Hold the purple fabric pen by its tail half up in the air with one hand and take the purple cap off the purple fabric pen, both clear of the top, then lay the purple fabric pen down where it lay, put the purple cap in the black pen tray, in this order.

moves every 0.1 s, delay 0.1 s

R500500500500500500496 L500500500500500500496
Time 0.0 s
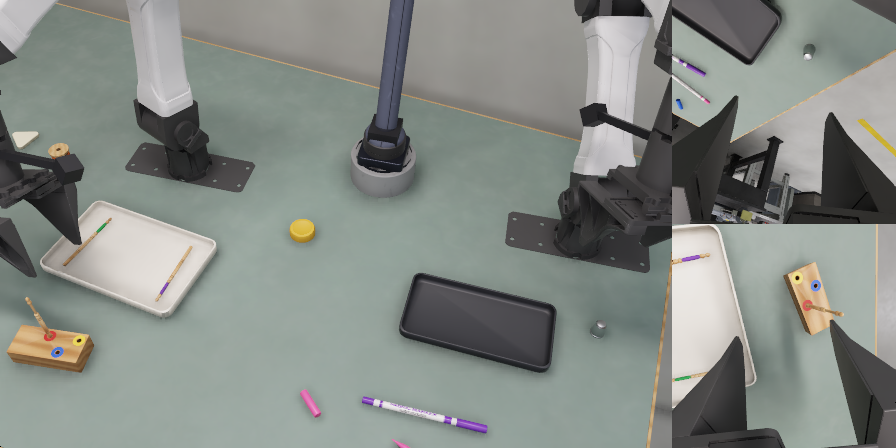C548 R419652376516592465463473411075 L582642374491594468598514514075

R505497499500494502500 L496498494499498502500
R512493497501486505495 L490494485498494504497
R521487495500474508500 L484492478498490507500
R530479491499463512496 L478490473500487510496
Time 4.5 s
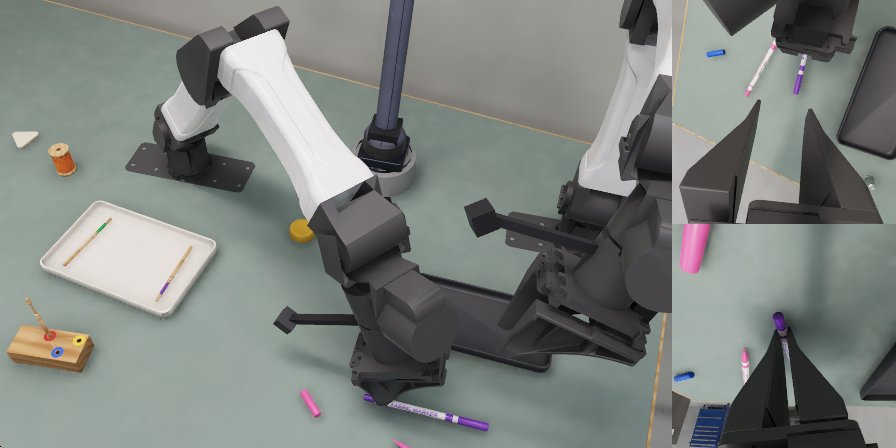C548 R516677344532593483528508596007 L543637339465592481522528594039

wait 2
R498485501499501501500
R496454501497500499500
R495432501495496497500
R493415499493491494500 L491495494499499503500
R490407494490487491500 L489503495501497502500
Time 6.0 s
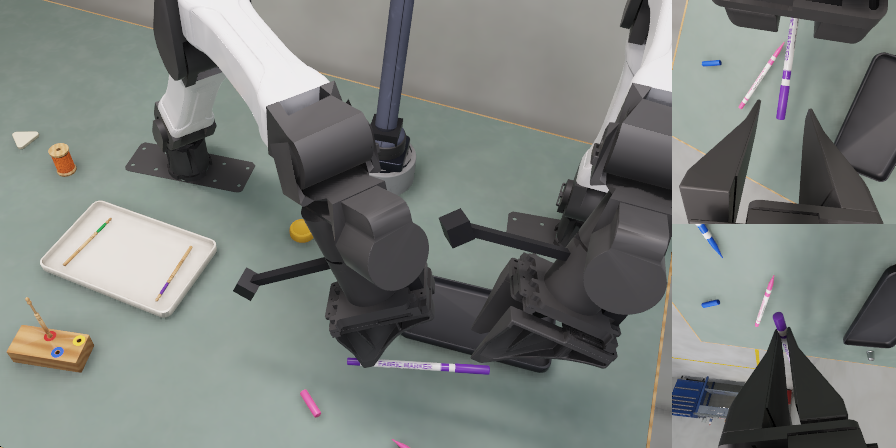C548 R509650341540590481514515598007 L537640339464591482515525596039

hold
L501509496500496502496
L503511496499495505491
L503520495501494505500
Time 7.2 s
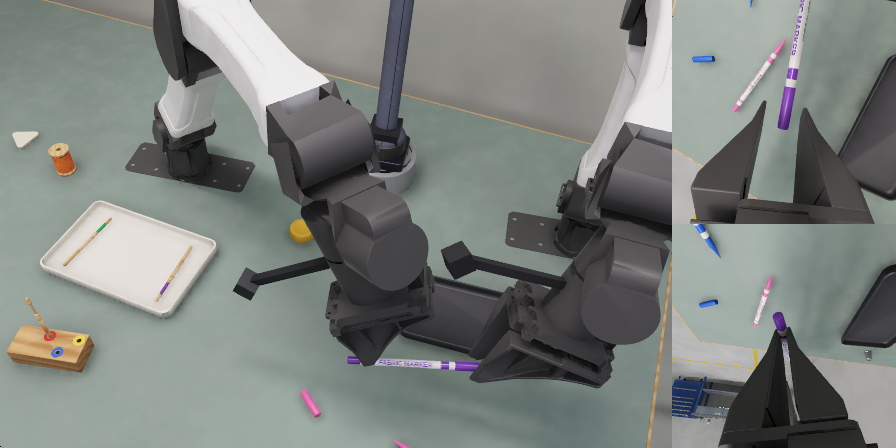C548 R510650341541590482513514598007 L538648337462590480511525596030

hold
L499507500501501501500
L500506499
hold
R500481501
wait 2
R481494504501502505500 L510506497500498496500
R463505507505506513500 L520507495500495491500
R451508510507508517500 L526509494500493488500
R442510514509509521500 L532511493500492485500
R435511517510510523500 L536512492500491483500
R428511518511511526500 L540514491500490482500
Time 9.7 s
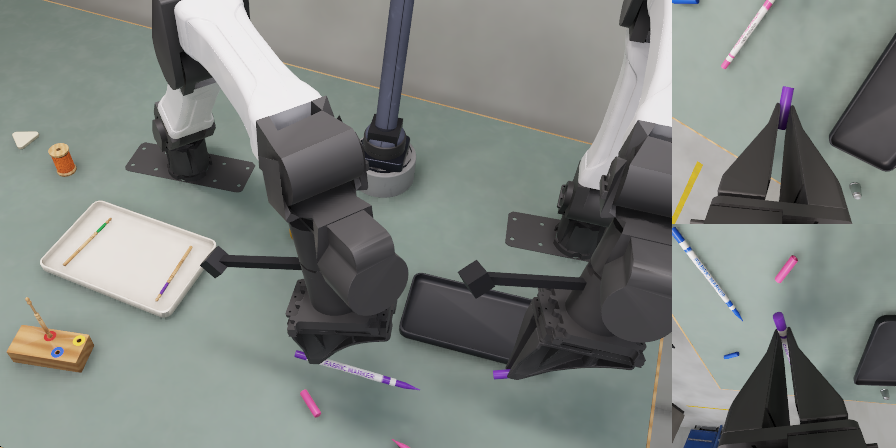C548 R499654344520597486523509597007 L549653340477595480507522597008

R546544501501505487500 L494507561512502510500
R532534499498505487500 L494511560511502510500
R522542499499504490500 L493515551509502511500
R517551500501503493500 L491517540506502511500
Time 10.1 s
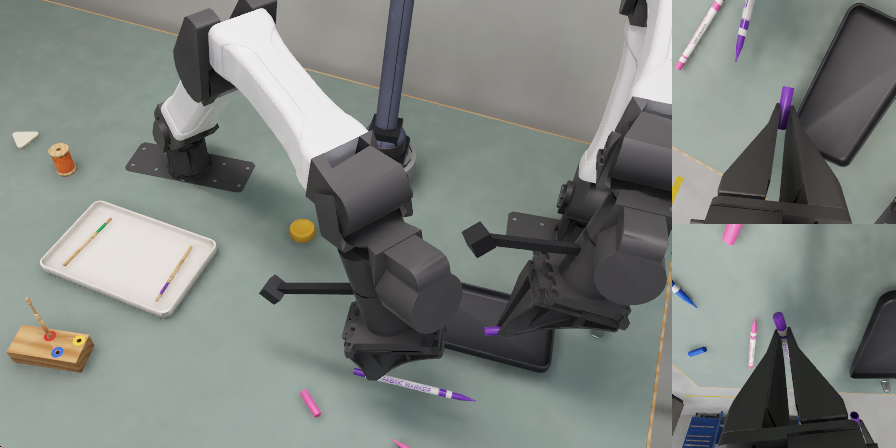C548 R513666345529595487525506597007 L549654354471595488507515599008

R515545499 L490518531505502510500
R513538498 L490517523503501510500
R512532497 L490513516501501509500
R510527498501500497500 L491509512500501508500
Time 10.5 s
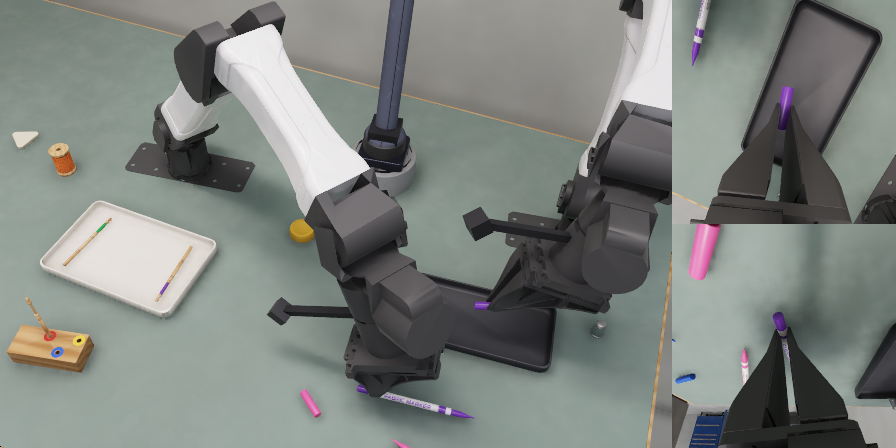C548 R514676346531594486528505596007 L548661366465594495508508599008

R508523500502500498500
L492500503
L493498501499500505500
hold
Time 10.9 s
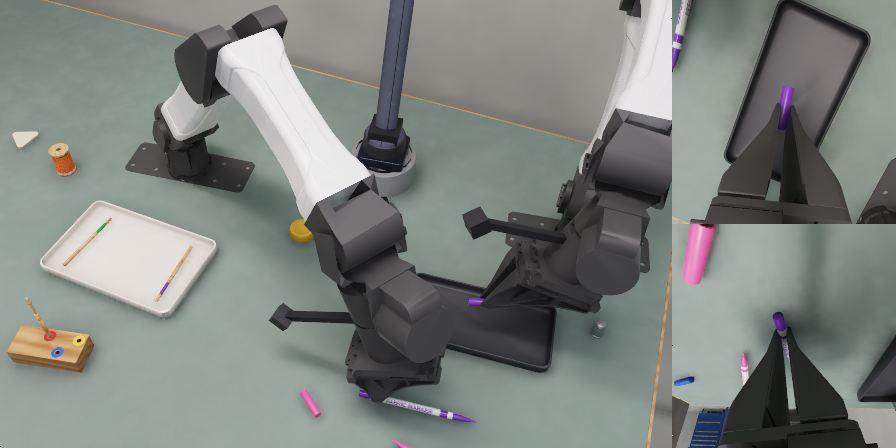C548 R515677345532594486528505596007 L548664369462592497509507599008

R508522500502500498514
R508520500
R508518502
R508518505
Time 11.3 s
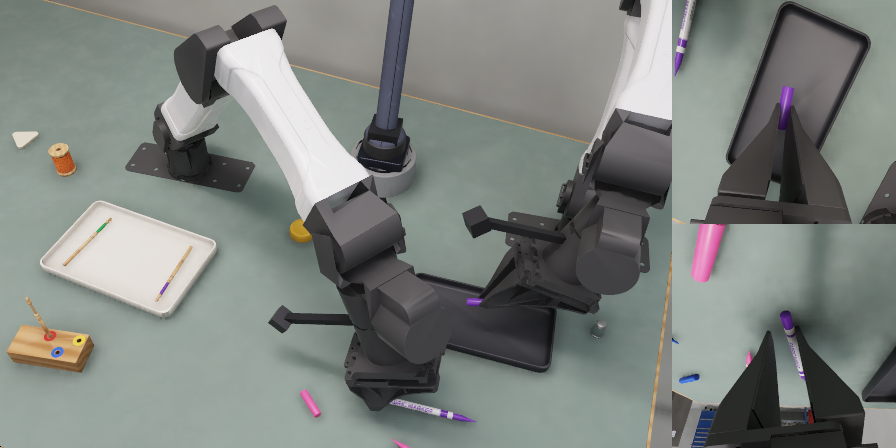C548 R515677344532593484528507596021 L547663369461592496509508599008

hold
hold
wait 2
R506480505501499497500 L497513501500500501500
R501446509499500497509 L498525500500500499500
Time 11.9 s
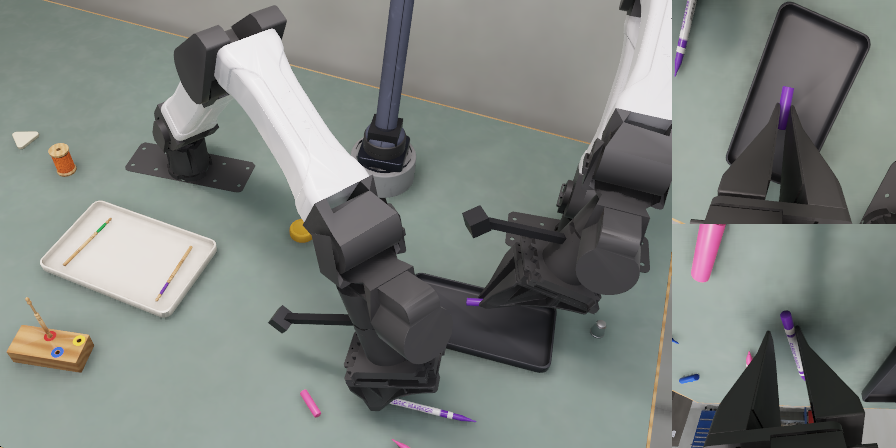C548 R514677344532593484528507596020 L547663369461592496509508599008

R488432523499502501500 L500535500500500498500
R474425537498503504530 L501538500500501497500
R467425548493504504500 L501533498
R462438555491505505524 L500526495496500498500
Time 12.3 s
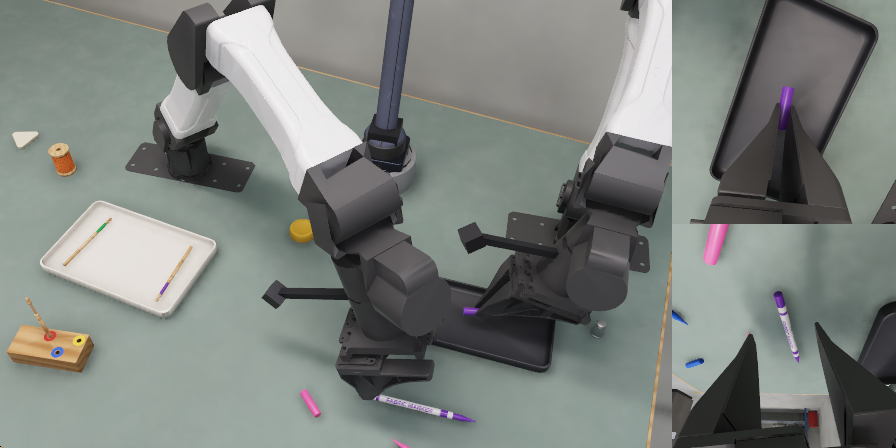C548 R512665347532593483529508595053 L548672370462592499510505599008

R456461564496505508500 L499519494
R455479563501505511500 L499515494
R463491549
R474496532503504509500
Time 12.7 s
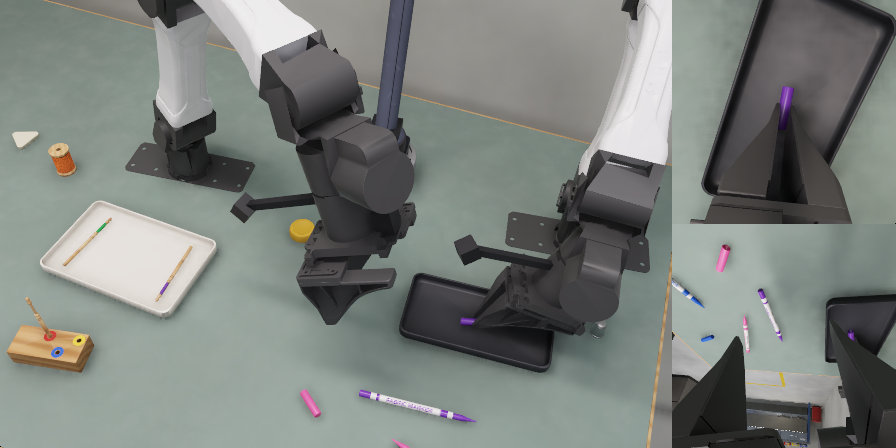C548 R501652364528593477530514594075 L547676369462592497510507599008

R484497518
L501507500500499498500
hold
L502507501
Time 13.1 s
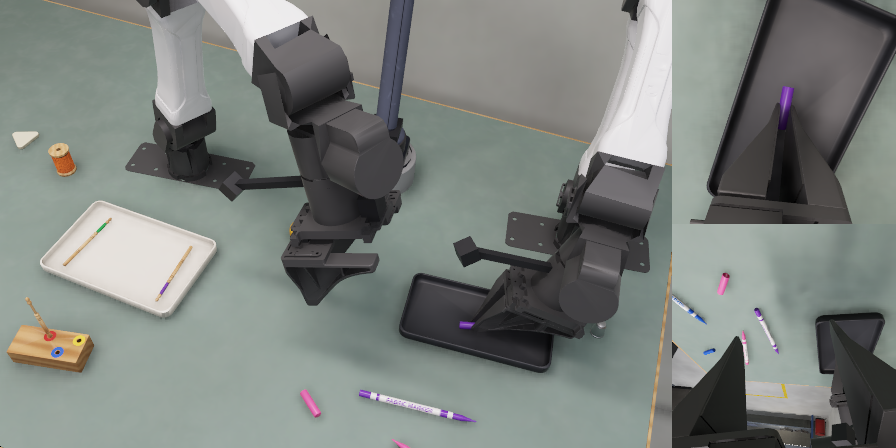C548 R497652368523595478532514594075 L547676368461592496510509599008

L502507501500499498512
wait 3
L502504501
L502487501
L502466500499499498524
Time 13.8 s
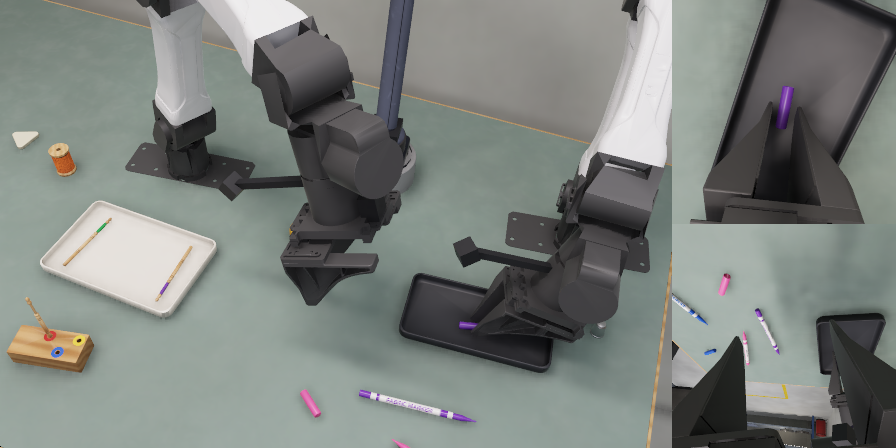C548 R497652368523595478532514594075 L547676368461592495510509599020

L503444500
L503427497498499499540
L504429501500499498530
L507444510
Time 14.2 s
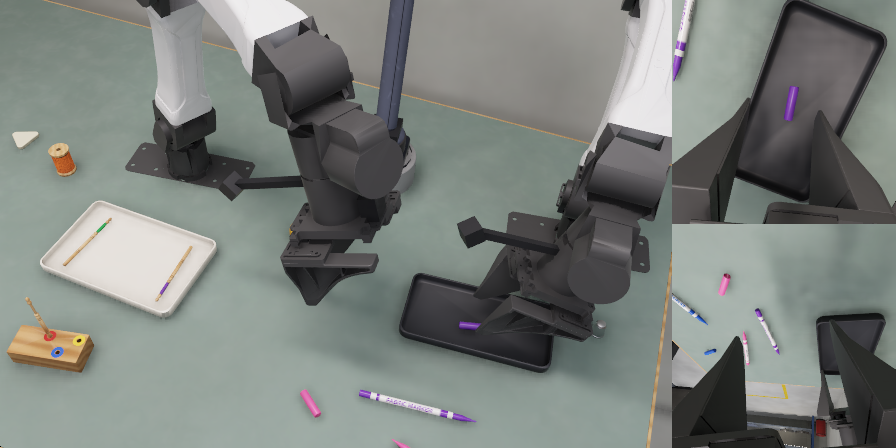C548 R497652368523595478532514594075 L546664366460591491510514599067

L508467516
L508484516
hold
hold
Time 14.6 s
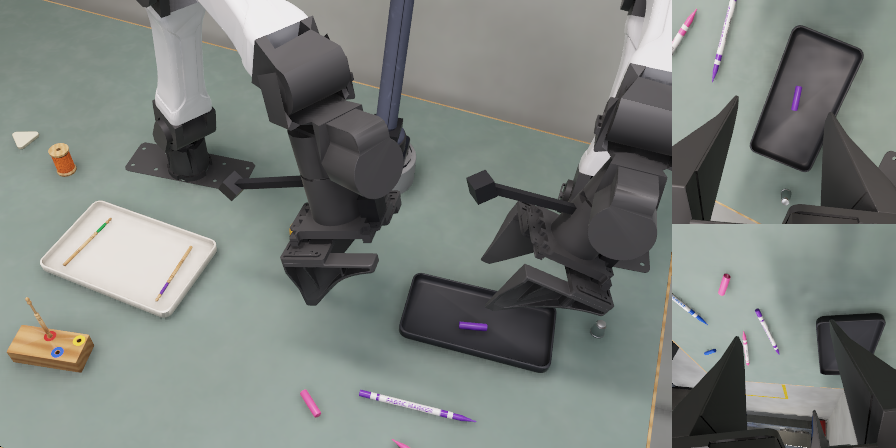C548 R497652368523595478532514594075 L546650367460591492510513599074

hold
hold
hold
L502495499
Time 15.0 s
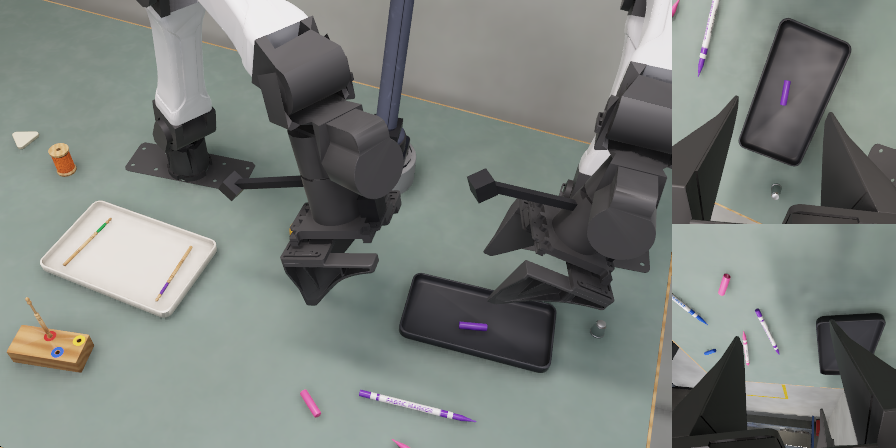C548 R497652368523595478532514594075 L547650369462592496510509599074

hold
hold
hold
hold
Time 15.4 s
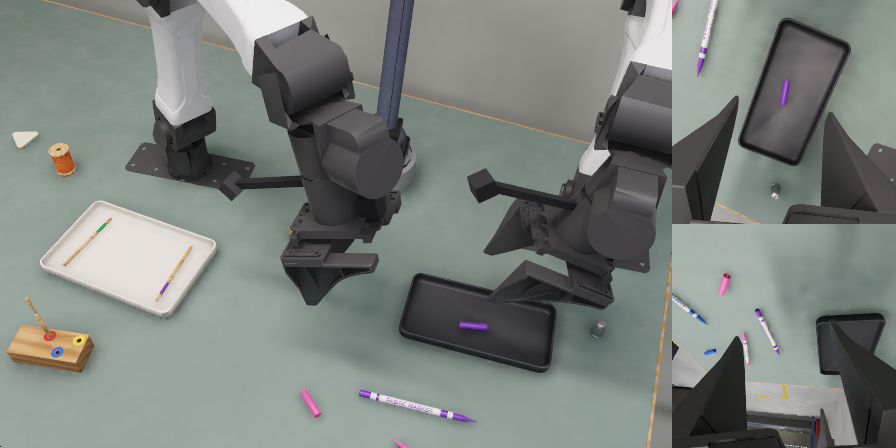C548 R497652368523595478532514594075 L547651369462592496510509599074

hold
hold
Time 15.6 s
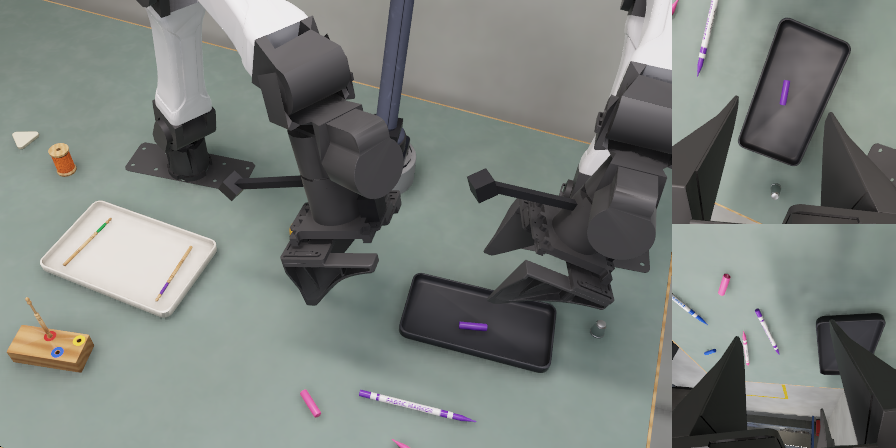C548 R497652368523595478532514594075 L547651369462592496510509599074

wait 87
L502496499499499499500
hold
hold
hold
hold
hold
hold
hold
hold
hold
hold
hold
hold
hold
hold
hold
hold
hold
hold
hold
hold
hold
hold
hold
hold
hold
hold
hold
hold
hold
hold
hold
hold
hold
hold
hold
hold
hold
hold
hold
hold
hold
hold
hold
hold
hold
hold
hold
hold
hold
hold
hold
hold
done
